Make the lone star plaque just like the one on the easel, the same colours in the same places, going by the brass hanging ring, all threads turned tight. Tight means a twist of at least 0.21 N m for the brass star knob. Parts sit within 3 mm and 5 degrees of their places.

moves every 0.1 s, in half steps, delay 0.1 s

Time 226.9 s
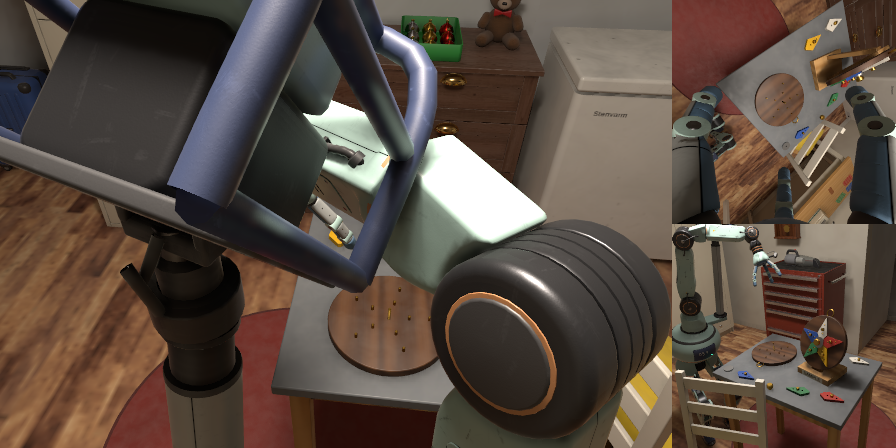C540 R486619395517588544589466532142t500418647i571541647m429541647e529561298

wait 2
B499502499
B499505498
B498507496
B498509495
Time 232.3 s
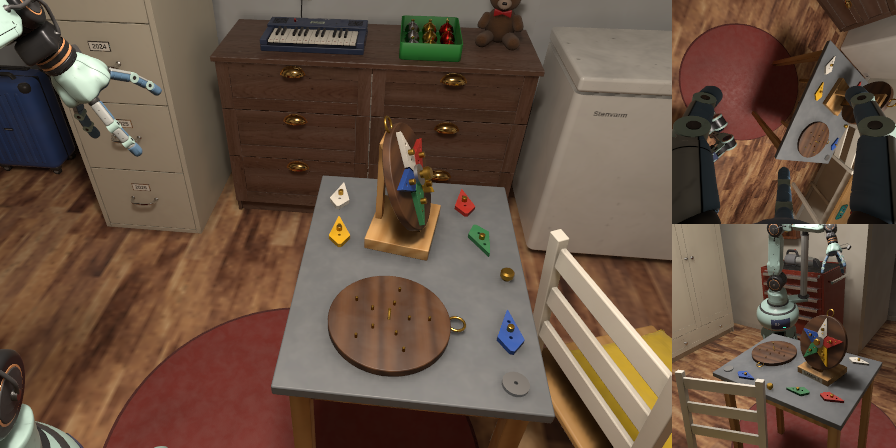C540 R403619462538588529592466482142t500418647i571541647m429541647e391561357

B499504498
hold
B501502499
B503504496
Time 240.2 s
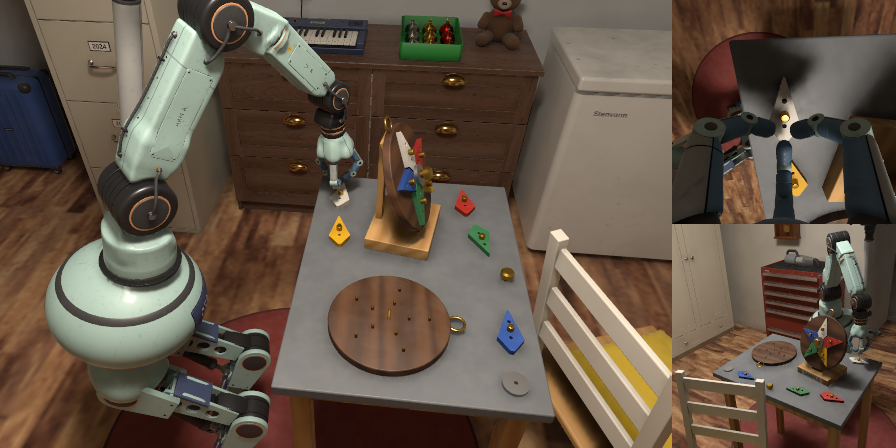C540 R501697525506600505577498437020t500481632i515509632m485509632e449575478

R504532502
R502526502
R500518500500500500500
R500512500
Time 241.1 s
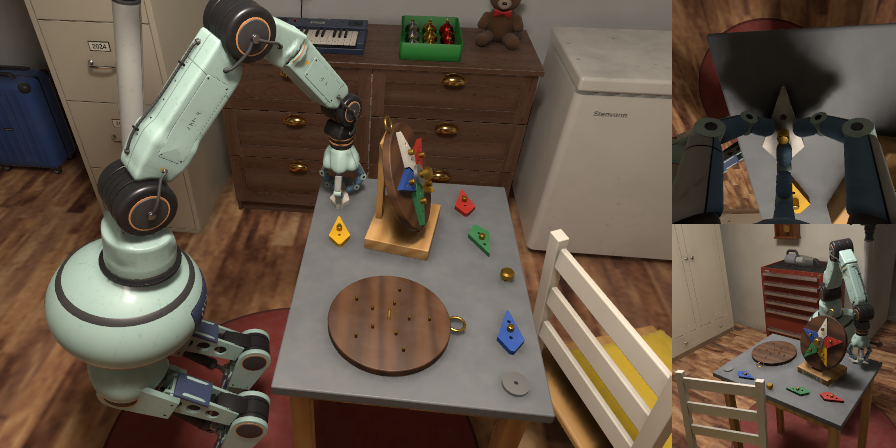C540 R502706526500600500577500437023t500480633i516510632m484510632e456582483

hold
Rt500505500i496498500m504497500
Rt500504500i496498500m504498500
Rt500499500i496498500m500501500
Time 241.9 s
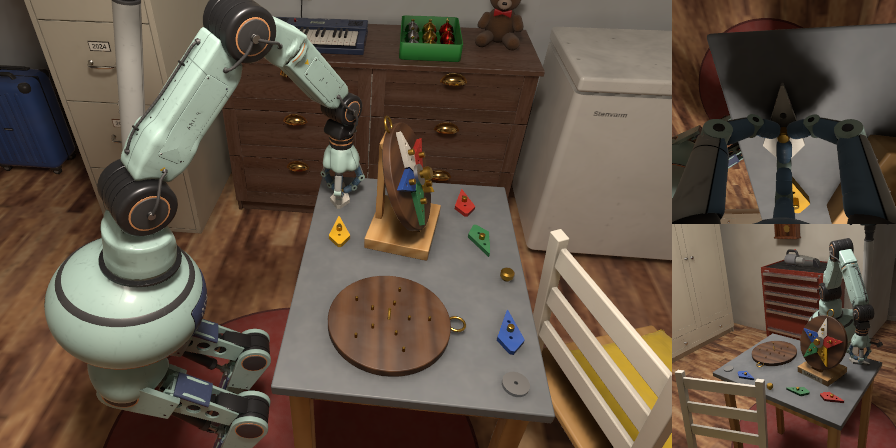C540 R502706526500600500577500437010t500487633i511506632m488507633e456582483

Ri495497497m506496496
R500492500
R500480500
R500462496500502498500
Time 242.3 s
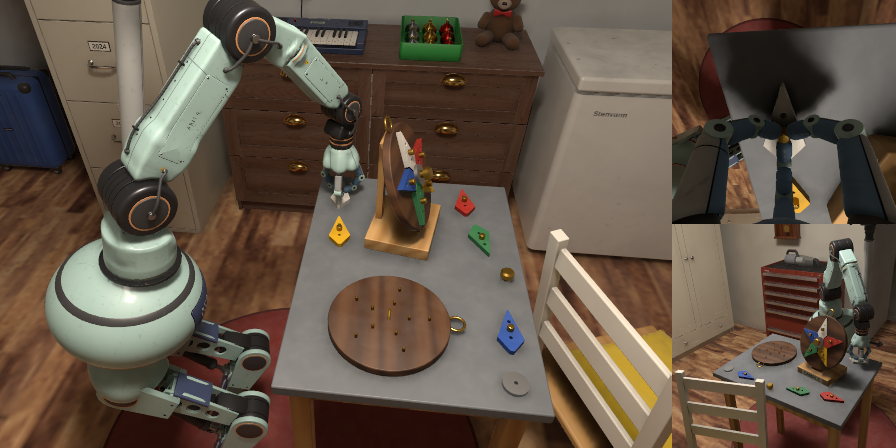C540 R501705526500600500577500437009t500488632i511506632m489507632e455581483

R498448488502504498500
R492444464504510494500
R486446438506520488500
R479454410508528482500
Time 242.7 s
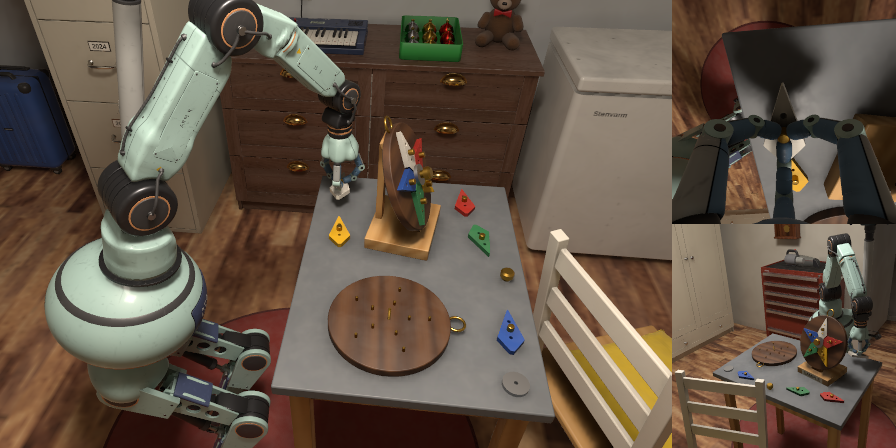C540 R501696522503600502575499434009t500488632i511506632m489507632e450575477

R477462390512534476500
R479468382514538476500t500505497i493497496m507495495
R481472380514538480500t500506496i493496495m508494494
R495478380512540486500i492496495
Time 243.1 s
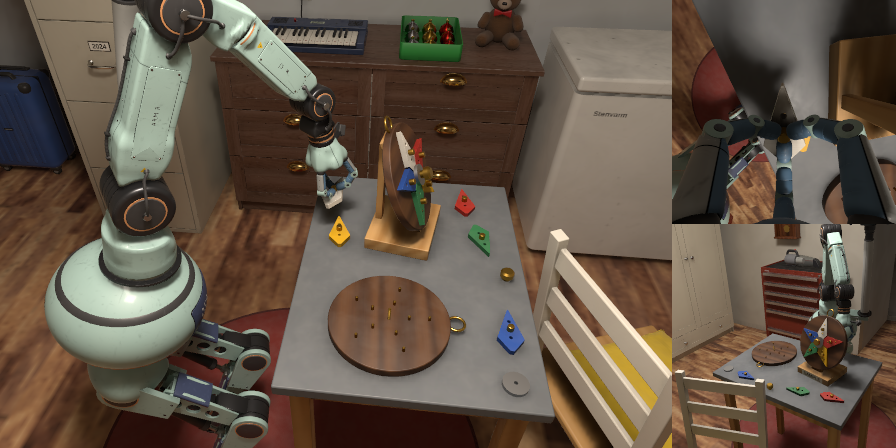C540 R497686500520598508555495417009t500488632i511506632m489507632e432564461

R511484384508542490500
R527492382506544496500
R537498382504544500500
R545500382502546500500
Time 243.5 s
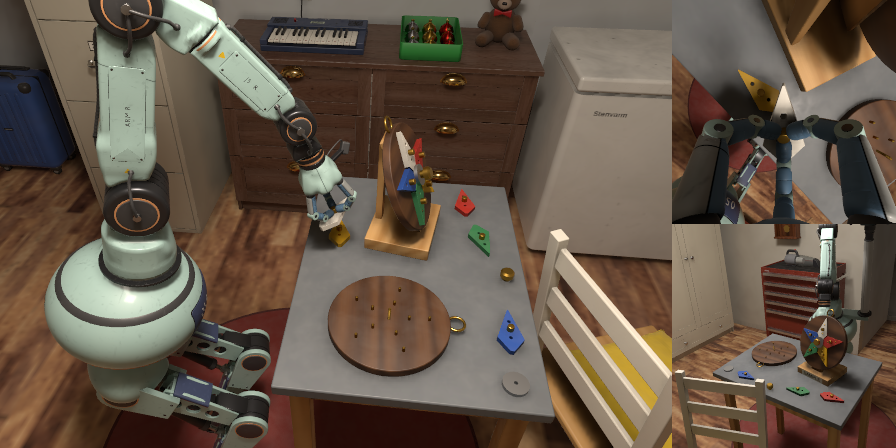C540 R499683474531595508526499404009t500488632i510506632m489506632e421560454

R547500382500546502500
R555504388502544506500
R569506396506544512500
R583508404506542518500
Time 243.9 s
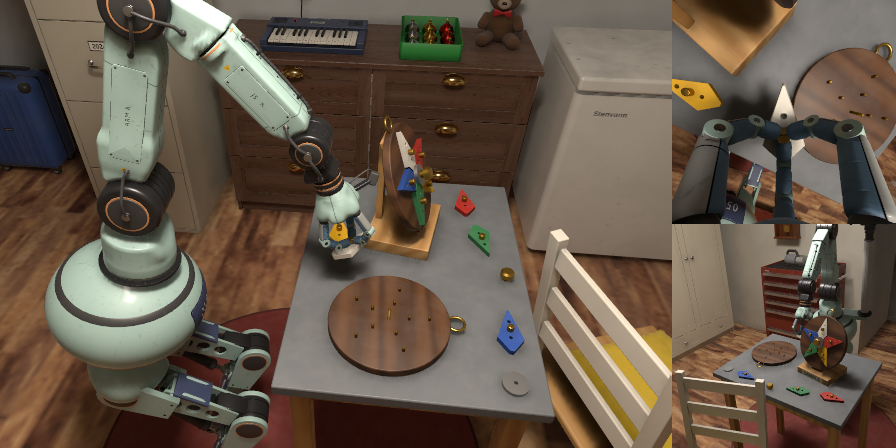C540 R511683446529596500489503401009t500488632i510506632m489506632e432563453

R593510409506540524500
R596514419506538528500
R592518425506536528500
R574524440504530522500
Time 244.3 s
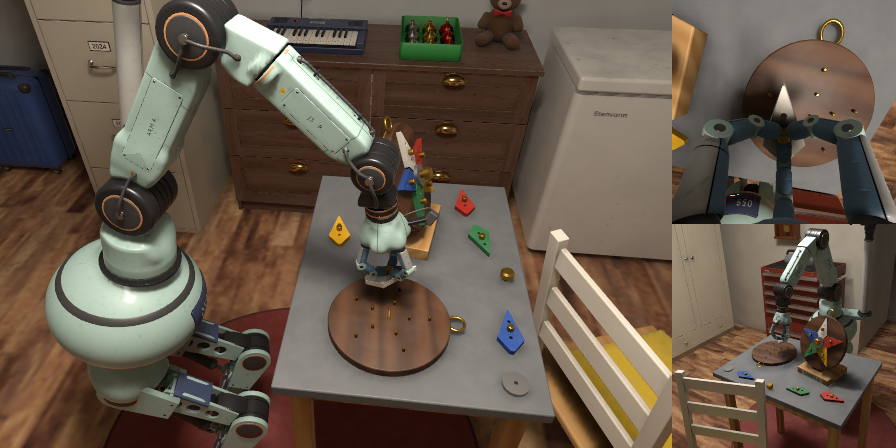C540 R528685429513599499462504408009t500488632i510506632m489506632e451572447

R554528458500522514500
R530526478500512506500t500505497i494497496m507494495
R510520492i495497496m506495495
R502510498t500504498i495497497m506495496
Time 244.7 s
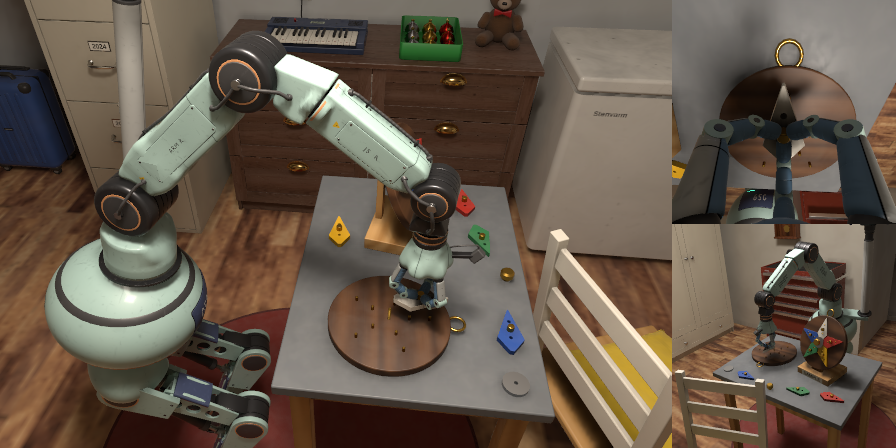C540 R539691419500600500446500416009t500488632i510506632m489506632e466585440

hold
hold
R500500502
hold
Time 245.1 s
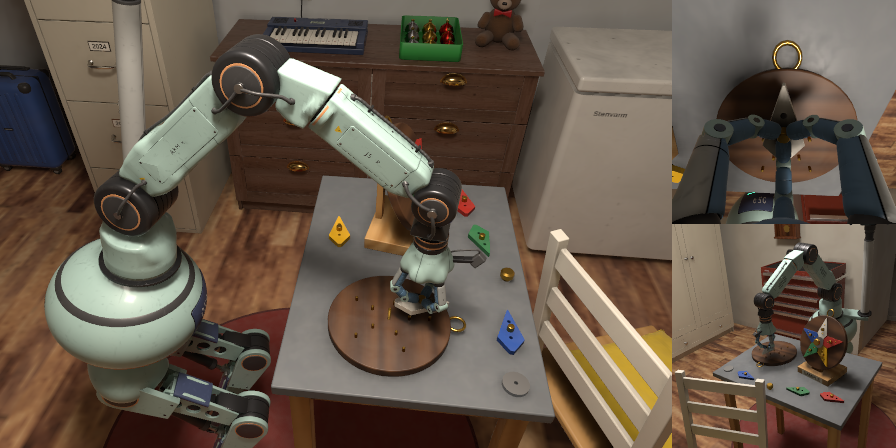C540 R540692419500600500446500416009t500488632i510506632m488506632e467586440

R500504500
R498508498
R496514496498500500500
R496520496498502500500
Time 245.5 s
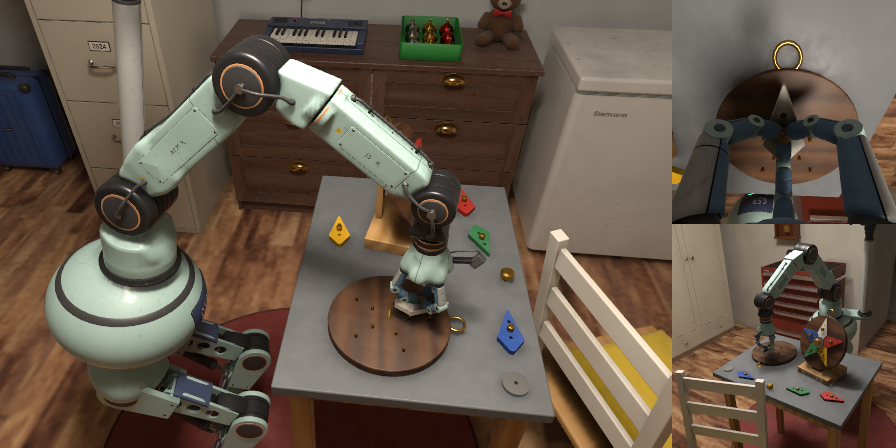C540 R540693419500600500446500416009t500488632i510506632m488506632e467586440

R498524498
R498524498
R498524498
R500522500
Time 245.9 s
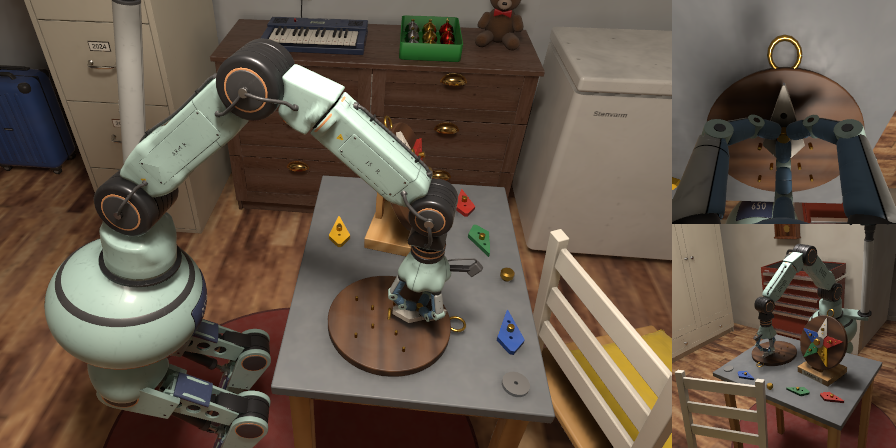C540 R539698418500600499446500416009t500488632i510506632m488506632e469587440

R500520500
R500522500t500505497i494497496m507495495
R500522500t500506497i493496496m509496496
Ri492496494m509496494
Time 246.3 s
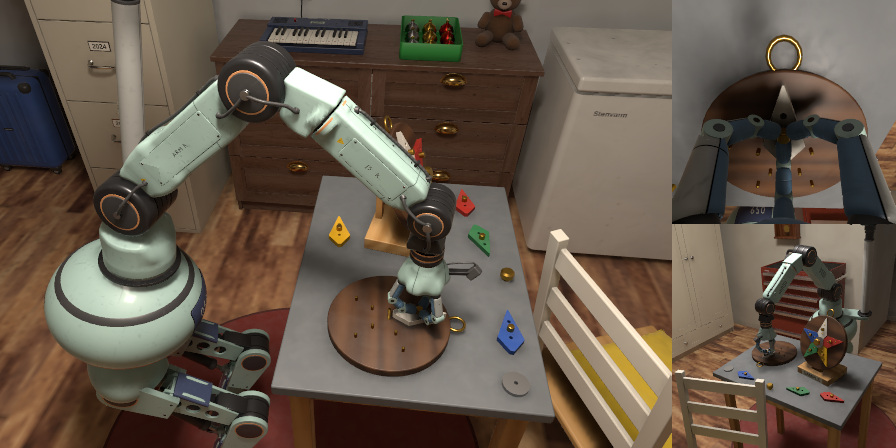C540 R539700418500600499446500416009t500487632i511506631m489506632e470588439

Ri493496495m508496495
Ri492495494m509495494
Rt500505497i493496495m507496495
Rt500502499i497498498m503498498
R500500500t500499500i501500500m499500500
R500492500t500497500i502501500m498501500
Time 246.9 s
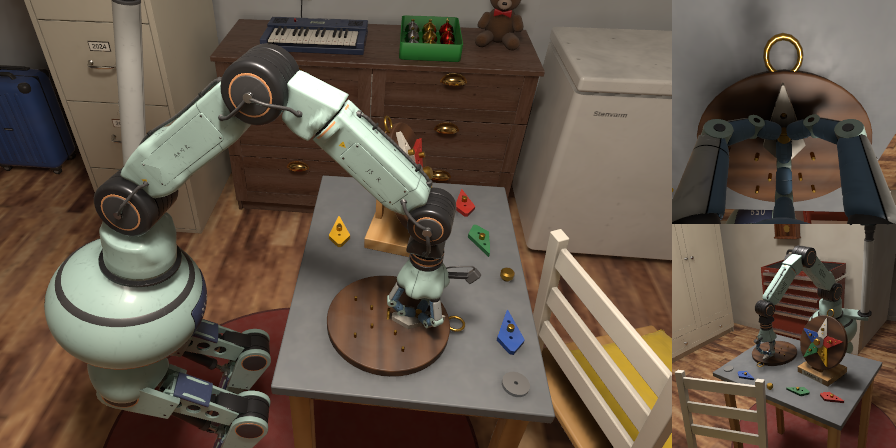C540 R539702418500600499446500416009t500488632i511506632m489506632e470589439

R500482500t500495500i504502500m496502500
R496468504500496498500t500494500i505503500m495503500
R488458508498492496500
R470456520496482488500m498501501
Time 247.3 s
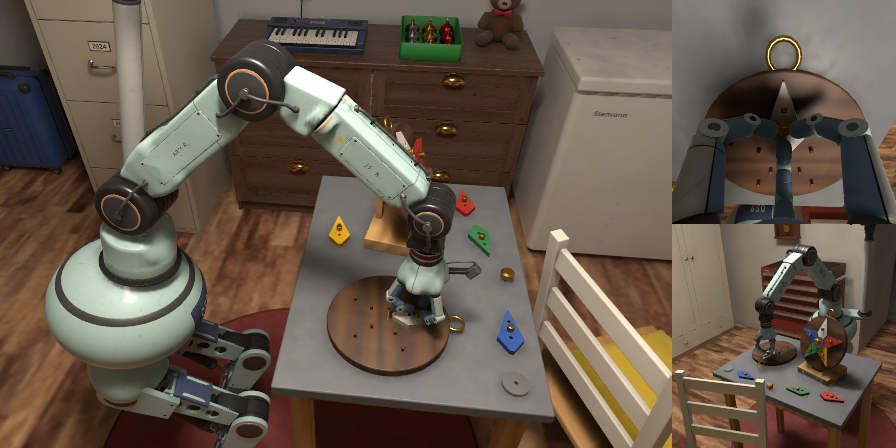C540 R538697418501600499447500415020t500482632i515508632m484509632e466585441

R452458534496470480500i501501501
R434466548492460474500
R422474556488452470500
R420482566486446474500
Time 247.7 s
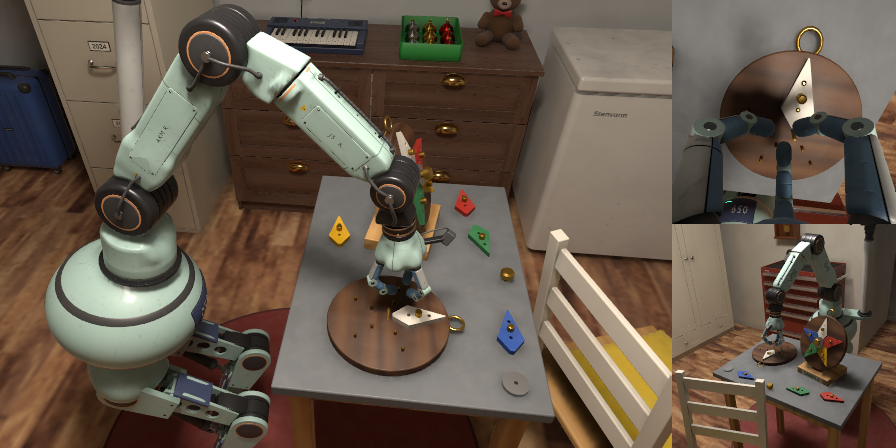C540 R529689425516599497466502406023t500480632i517509632m483510633e453573446

R422488576484442482500
R427494586484440490500
R433496594486438498500
R439500600488434502500
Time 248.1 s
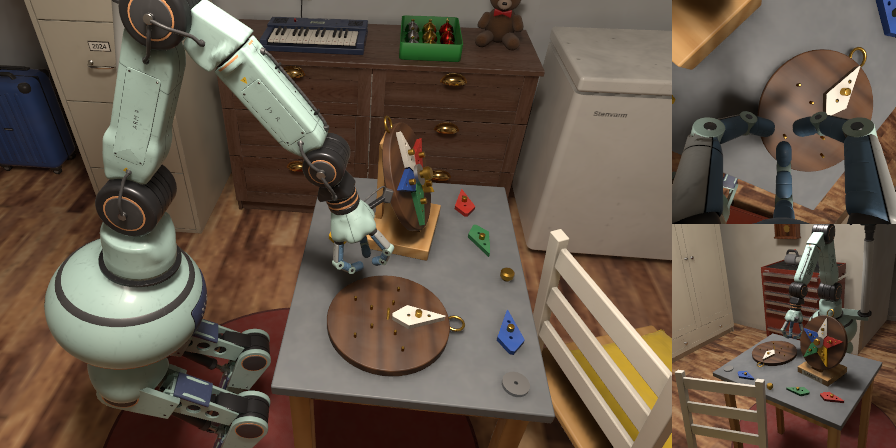C540 R511685444533594496514491401023t500480632i517510633m483510633e429562453

R445504604490434502500
R453510608490436502500
R463514612490436502500
R475514606492442502500
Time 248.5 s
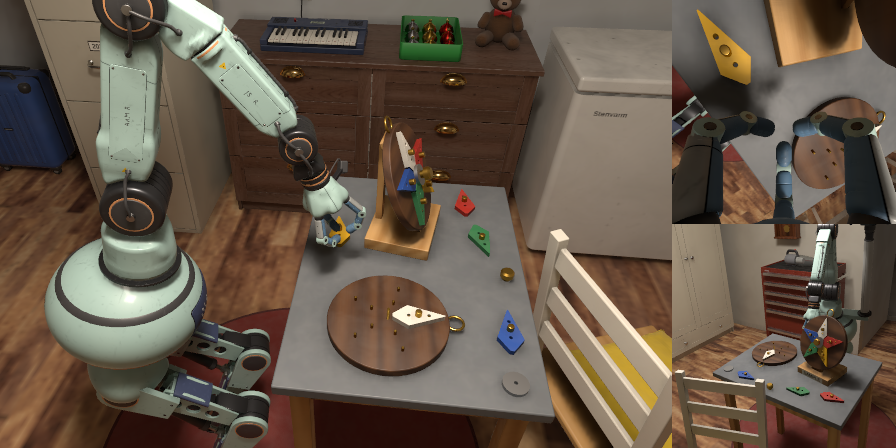C540 R500686464533594503555484418023t500480632i517510633m483510633e423561454

R481516598494448500500
R488514578496462500500
R492510550498476500500
R496506526500488500500
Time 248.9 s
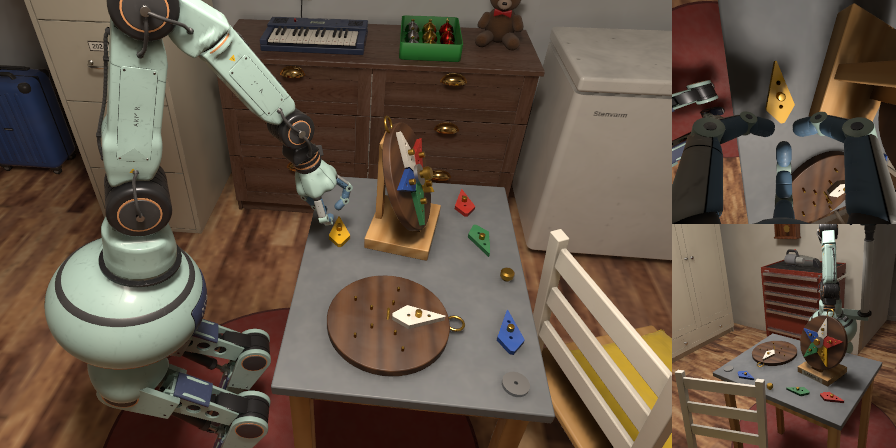C540 R496689485531595510581479445023t500480632i517510633m483510633e426562456

R500502508500496500500
R500500502
hold
hold
R504504500500500504500
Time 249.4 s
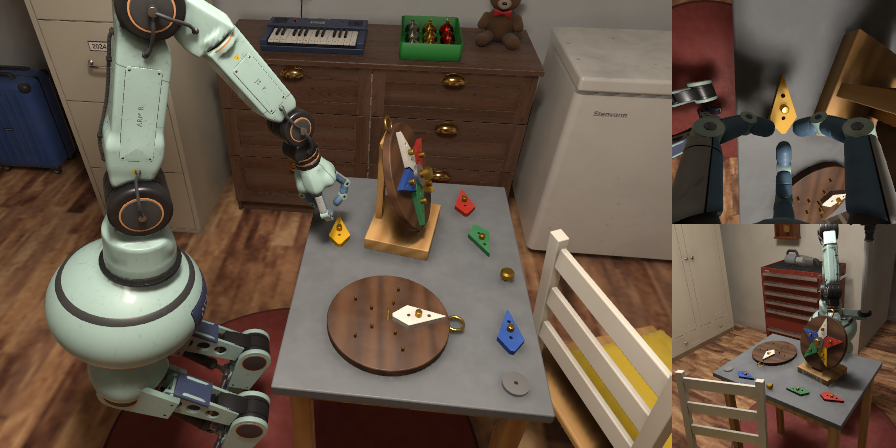C540 R495689488530595511584479450023t500480632i517510633m483510633e427562457

R506510502498500508500
R512520504494500516500
R516528504490500526500
R518536504488500530500
